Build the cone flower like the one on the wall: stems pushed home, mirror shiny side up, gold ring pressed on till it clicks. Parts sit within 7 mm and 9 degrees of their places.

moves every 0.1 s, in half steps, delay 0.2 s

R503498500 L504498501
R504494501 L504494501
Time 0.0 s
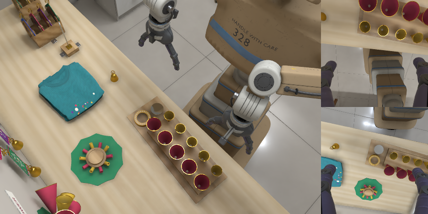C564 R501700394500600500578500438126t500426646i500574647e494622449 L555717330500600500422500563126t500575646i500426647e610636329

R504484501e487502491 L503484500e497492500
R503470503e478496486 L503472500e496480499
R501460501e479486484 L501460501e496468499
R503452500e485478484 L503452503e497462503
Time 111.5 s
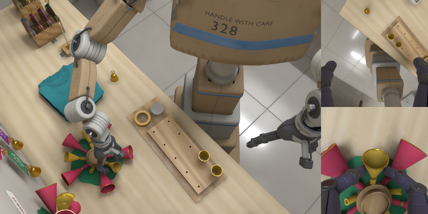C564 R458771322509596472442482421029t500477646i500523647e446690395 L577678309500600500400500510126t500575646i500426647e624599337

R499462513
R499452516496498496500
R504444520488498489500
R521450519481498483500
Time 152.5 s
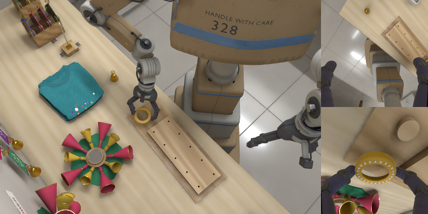C564 R486773373488593465595500468061t500462645i500540646e450692435 L577678309500600500400500510126t500575646i500426647e623599337

hold
hold
R501492501
R501484499
R499472489
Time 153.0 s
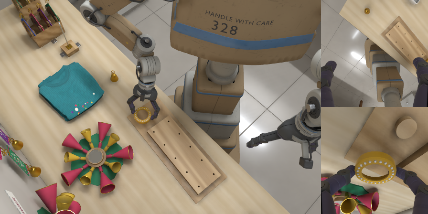C564 R486771373488593465595500468061t500462645i500540646e450691435 L577678309500600500400500510126t500575646i500426647e623599337

R497462476500500500500
R497466470
R495474469500500497500
R497480473e483486501
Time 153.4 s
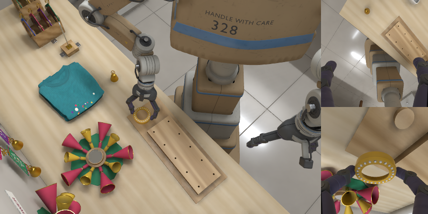C564 R485766370488593465595500468061t500462645i500540646e449691434 L577678309500600500400500510126t500575646i500426647e623599337

R496484483500498497500e495490509
R498486485498498496500e508500518
R497490489500498497500
R497492489500496497500
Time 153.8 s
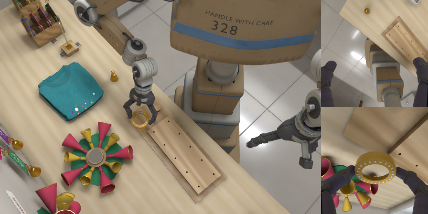C564 R483762364490593464595498469061t500462645i500540646e446689433 L577678309500600500400500510126t500575646i500426647e623599337

R498492487500496497500
R495492485501494499500e535528499
R492490482501490499500
R486490477503486497500
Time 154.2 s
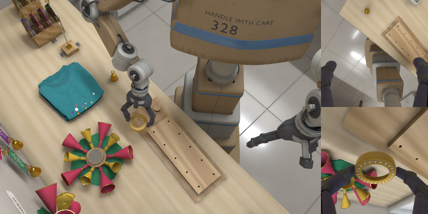C564 R482760360493593464595496470061t500462645i500540646e450691436 L577678309500600500400500510126t500575646i500426647e623599337

R480490469503482497500
R463488451501470499500
R444486434501458499500
R427486429499448499500
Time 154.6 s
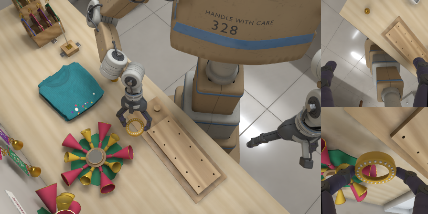C564 R479758354498593464598494480061t500462645i500540646e453695430 L577678309500600500400500510126t500575646i500426647e623599337

R415490430496444502500
R409498440495448506500
R408504453493454507500
R415516469493468507500e487484464
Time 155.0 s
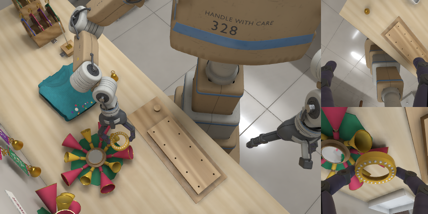C564 R463756339512593465598494516061t500462645i500540646e442689416 L577678309500600500400500510126t500575646i500426647e623599337

R425528481496482507500
R452536494
R473538500
R492528503
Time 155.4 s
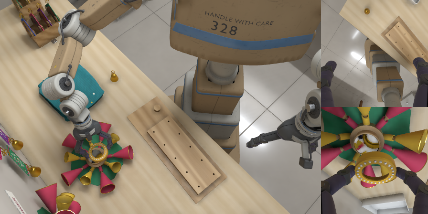C564 R445760331517592465591499541061t500462645i500540646e438684408 L577678309500600500400500510126t500575646i500426647e624599337

R500516503499500501500
R503506503
hold
hold
